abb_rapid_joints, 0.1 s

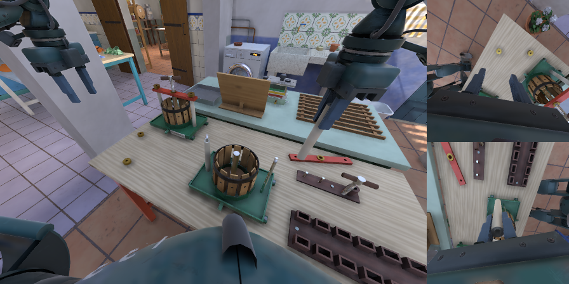R joints 133 45 -110 105 -59 95 -34, 404 -199 330, -1 -1 -100, -100 0 1, 19. L joints 125 61 -107 76 -78 109 -76, 468 443 327, -2 1 -100, 100 0 -2, 53. Torso joints 337. Base. Head 7 43. Camera 112 10 510, 73 9 -68, 12 -99 0
T_ROB_R: MoveAbsJ [132.9,45.0,-109.6,105.2,-58.7,95.0,-34.1], vmax, fine, tool0;
T_ROB_R: g_MoveTo 19.3;
T_ROB_L: MoveAbsJ [124.6,61.1,-106.8,75.6,-77.7,108.6,-76.2], vmax, fine, tool0;
T_ROB_L: g_MoveTo 53.1;
Set_torso [336.6];
Set_base [0.0,0.0,0.0];
Set_head [7.1,42.9];

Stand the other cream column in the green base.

T_ROB_R: MoveAbsJ [135.1,40.2,-107.2,103.8,-54.2,96.0,-30.1], vmax, fine, tool0;
T_ROB_R: g_MoveTo 0.1;
Set_base [0.1,0.1,0.0];
